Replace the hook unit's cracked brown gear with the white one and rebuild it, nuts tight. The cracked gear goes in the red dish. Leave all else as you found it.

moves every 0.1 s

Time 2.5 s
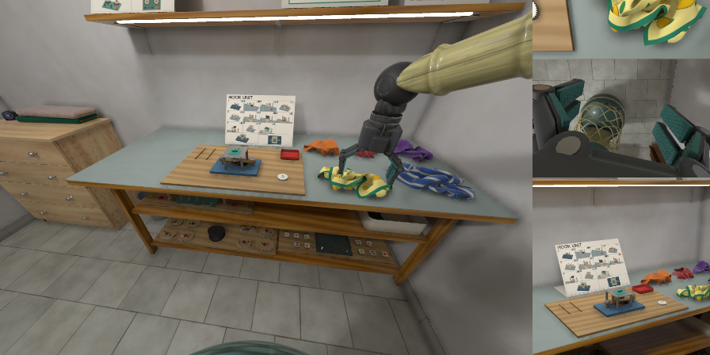C535 R569577359501600500591499460112e614478255 E524534

hold
E490499
E465498
E433496
E407494
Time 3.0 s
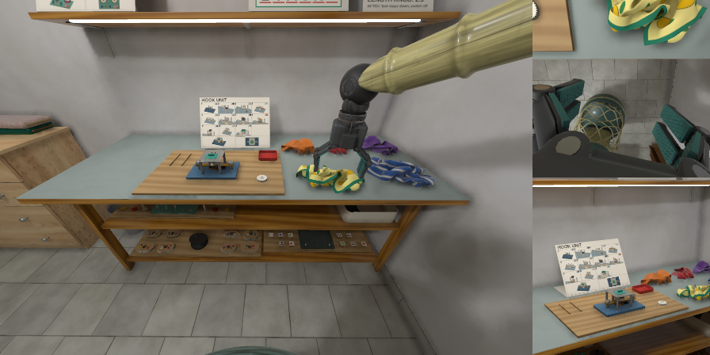C534 R553577367501600500596499471112e610478269 E517534

E400494
E412494
E442496
hold
hold
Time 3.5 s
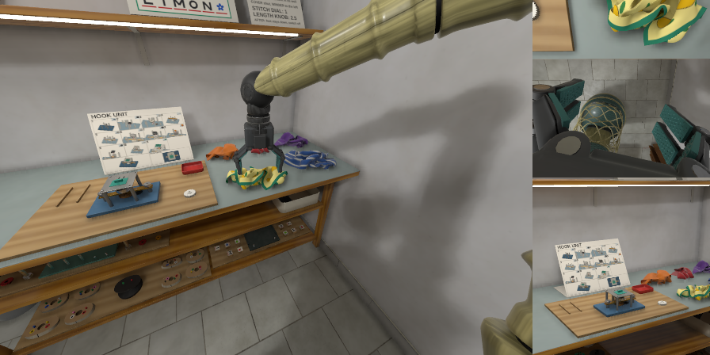C533 R493577376500600500599499513112e585479310 E493532

hold
hold
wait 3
B502500505
B507500516
B513500529
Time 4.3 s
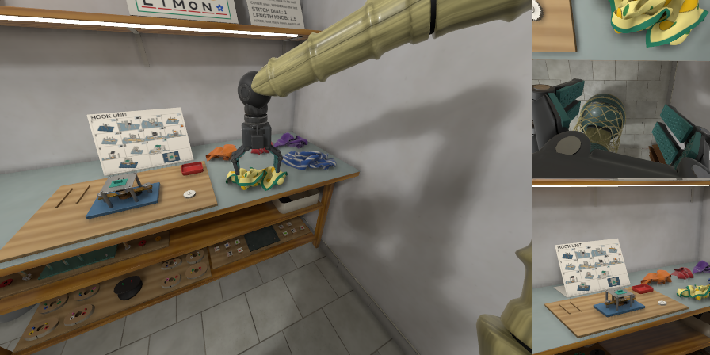C532 R492577376500600501599500513112e584479311 E493532

R498501501 B518501540
B522501550
R498500500 B526501558
B530502566
R498501501 B532502572
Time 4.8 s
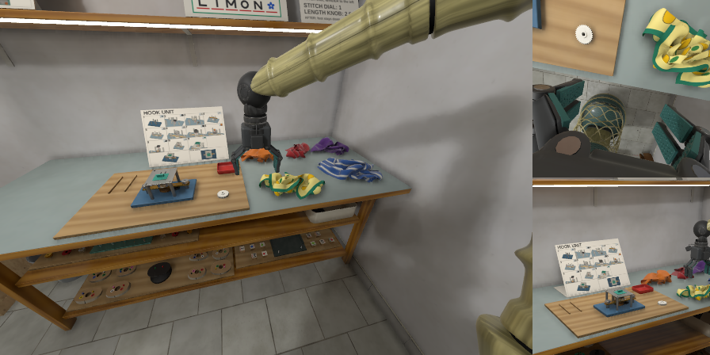C532 R491577376500600501599500513112e584479311 E493532

B533502573
B535502575
B535502575
B533502573
B530502568
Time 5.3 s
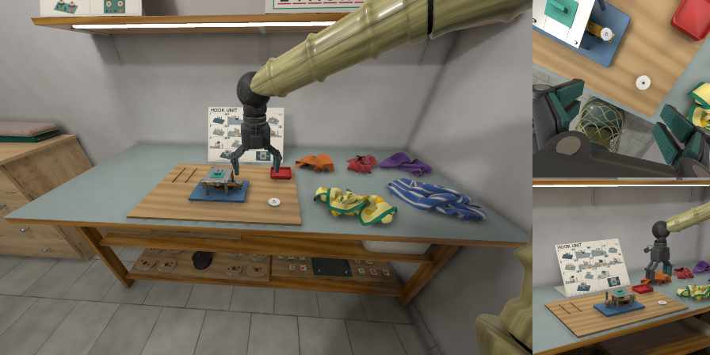C533 R491577376501600500599499513112e581479314 E493532

B527502560
B524502552
B519501541
R501499499 B514501529
B509501518
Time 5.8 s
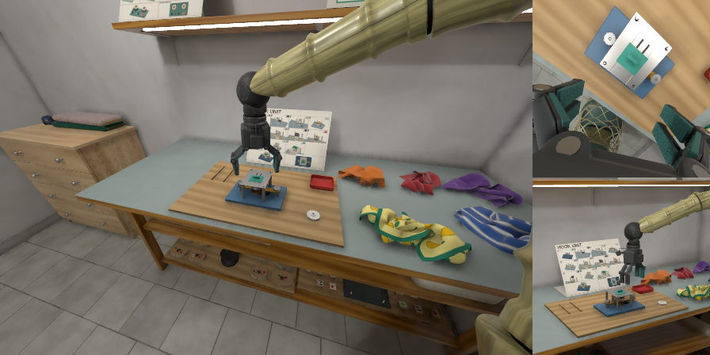C533 R492577376501600500599499513112e584479310 E493532

R501499499
R501500499
hold
hold
hold
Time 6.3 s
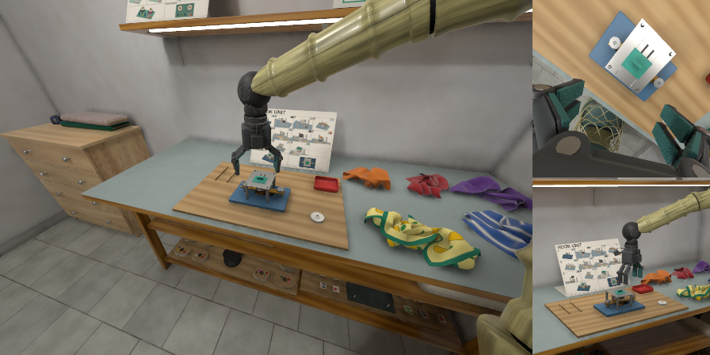C532 R492577376500600500599499513112e585479310 E493532

hold
R500499501
R502499506500502500500
R504497513500506500500
R506495523500514500500
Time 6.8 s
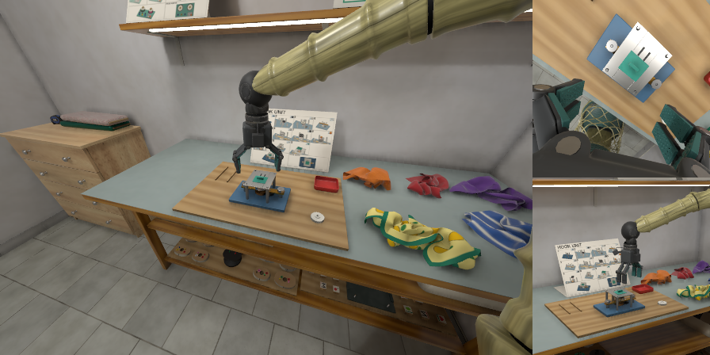C532 R493577379500600500600500509112e584479311 E493532

R508494529500522500500
R508495529500523500500e489499503
R507498524500520500500
R505504516500513500500
R502508509500505500500
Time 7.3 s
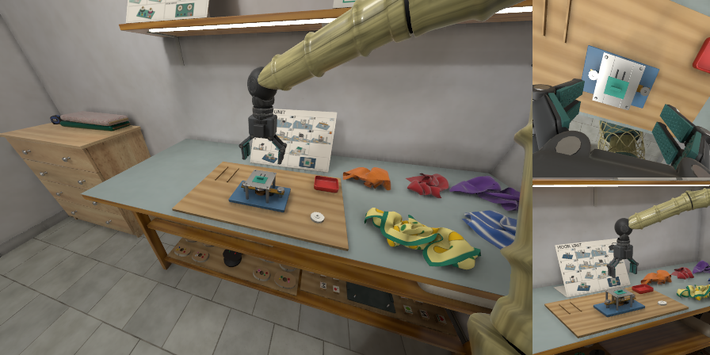C532 R496575393500600500596500473112e578479313 E493532

R501506503
R501503501501500500500
hold
R499500499500500500500
hold
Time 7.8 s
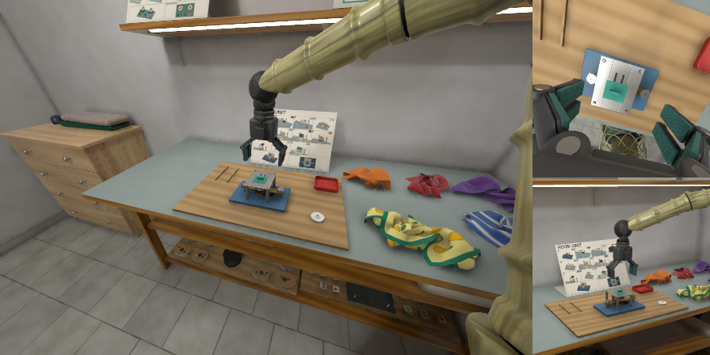C532 R497577394500600500596500472112e578479313 E493532

hold
hold
R499507500
R497516501
R495526503e494507512
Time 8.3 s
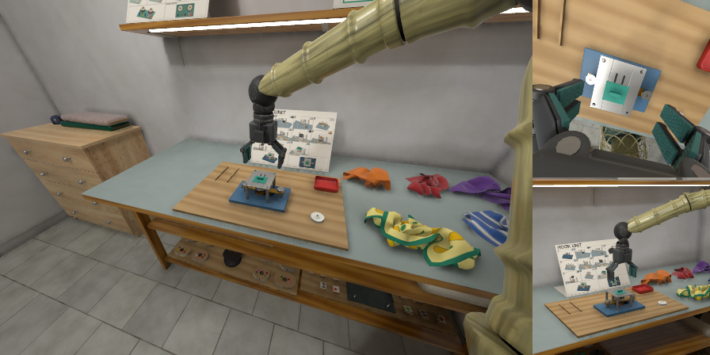C532 R497580394500600500596500472112e577480315 E493532

R493531505500499500500e492510516
R494531504e492509515
R496525502e494507511
R499519500e496505508
R500515500e498504505
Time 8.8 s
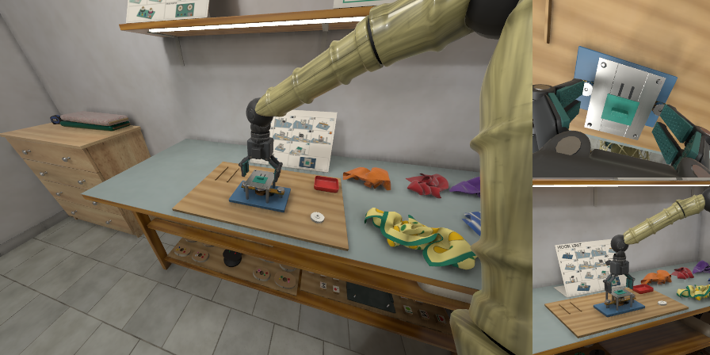C532 R494596395500600499596500473112e573484322 E493532

R500509500e499502503
Re500501501
hold
R500499500500500500478
hold
